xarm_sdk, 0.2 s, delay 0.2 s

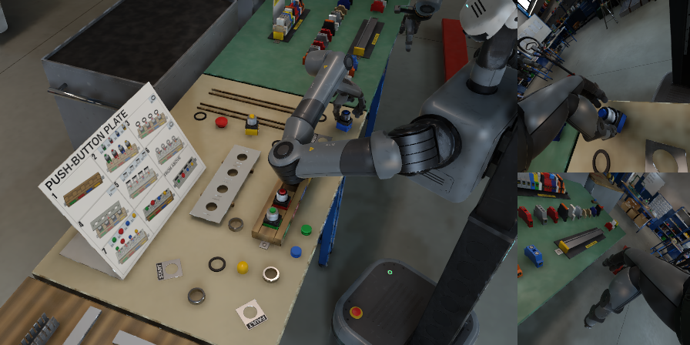R 442 -430 152, 0 0 -100, 58 -82 0, 96, tips 17 -13 122, 29 106 123, 6 107 125, -18 107 121. L 416 -59 53, 0 0 -100, 50 86 0, 48, tips 17 -14 124, 26 -79 125, 6 -79 125, -13 -40 66. Base. Camera -191 1018 991, 48 -52 -71, -74 -67 0
right.set_servo_cartesian([441.6, -429.9, 152.4, 179.9, -0.1, 35.3])
right.set_gripper_position(850)
right.move_thumb(16.9, -12.7, 121.9)
right.move_index(29.1, 106.0, 123.5)
right.move_middle(5.6, 107.0, 124.6)
right.move_ring(-18.0, 106.8, 121.1)
left.set_servo_cartesian([416.1, -58.9, 53.1, 179.7, 0.1, 149.7])
left.set_gripper_position(427)
left.move_thumb(17.2, -14.0, 123.6)
left.move_index(26.4, -78.8, 124.8)
left.move_middle(5.6, -78.8, 124.6)
left.move_ring(-13.1, -40.3, 66.4)
base.move(0.0, 0.0, 0.0)

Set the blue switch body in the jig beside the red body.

right.set_servo_cartesian([441.5, -429.7, 152.4, 179.9, -0.1, 35.3])
left.set_servo_cartesian([415.6, -58.3, 52.8, 179.8, 0.1, 149.7])
left.set_gripper_position(333)
left.move_thumb(17.2, -20.0, 123.6)
left.move_index(26.5, -74.3, 124.8)
left.move_middle(5.6, -73.6, 124.6)
left.move_ring(-13.3, -40.3, 66.5)
